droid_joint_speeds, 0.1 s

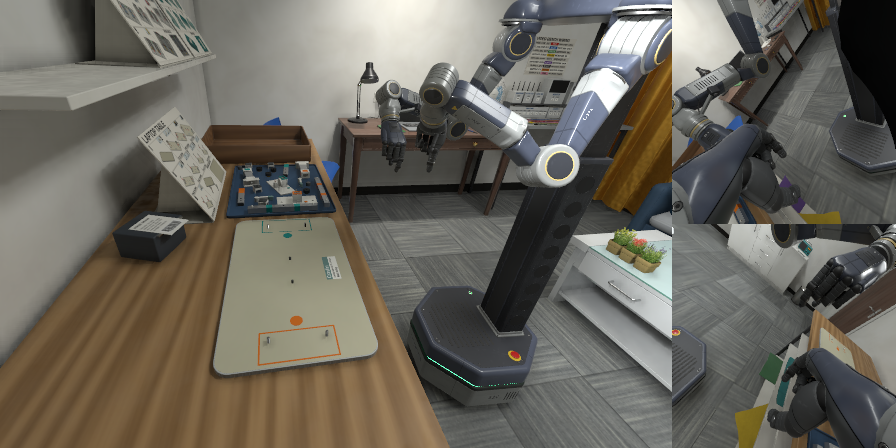R joints 11 29 -20 79 47 -99 -74, 464 -78 957, 0 0 -100, -4 100 0, 27, tips 15 17 124, 15 76 126, 6 44 75, -10 40 66, -21 39 60. L joints 22 39 -36 84 66 -115 -81, 420 103 1026, 0 0 -100, 46 89 0, 27, tips 15 -18 125, 15 -76 125, 6 -43 74, -10 -40 66, -21 -39 60. Torso joints 709. Base. Camera 791 881 1298, -13 -85 -51, -99 12 5

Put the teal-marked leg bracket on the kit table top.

[0.00, -0.02, 0.00, 0.05, -0.01, -0.01, 0.02, 0.71, 0.000, 0.000, 0.000, 0.000, 0.000, 0.000, 0.000, 0.000, 0.000, 0.000, 0.000, 0.000, 0.000, 0.000, 0.000, 0.02, -0.02, 0.00, 0.04, 0.00, -0.01, 0.01, 0.72, 0.000, 0.000, 0.000, 0.000, 0.000, 0.000, 0.000, 0.000, 0.000, 0.000, 0.000, 0.000, 0.000, 0.000, 0.000, 0.000, 0.117, -0.024, -0.07]
